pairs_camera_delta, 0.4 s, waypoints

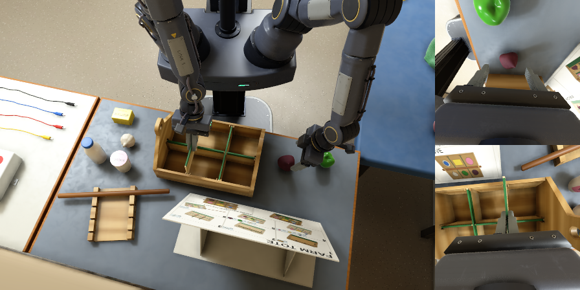R -79 4 1081, -5 71 70, -97 -19 13, 3. L 252 32 1094, -30 32 90, -27 87 -40, 81. Base. Camera 1892, -3 -43 -90

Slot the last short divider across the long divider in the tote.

R: position x=+0 y=+4 z=+6 grip=-3 | L: position x=+0 y=+0 z=+0 | base forward=+0 left=+0 turn_left=+0.0
